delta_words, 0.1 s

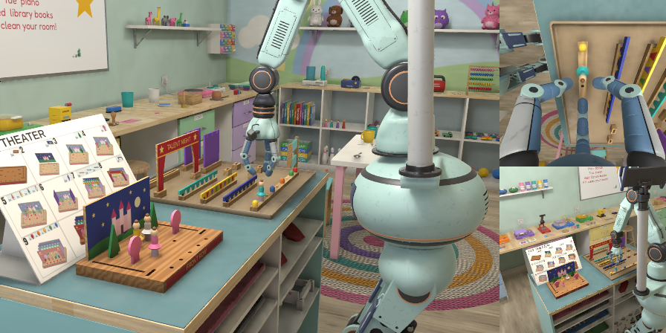R 43 367 1395, 0 100 0, -63 0 77, 36, tips 0 -26 146, 23 13 147, -22 13 146. Base. Camera 476, 1 25 97, 100 -2 0

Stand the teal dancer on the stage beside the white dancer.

R left 1 down 5 near 1 tipaway 0 open 1t500500500i501501500m500500500 B500500500
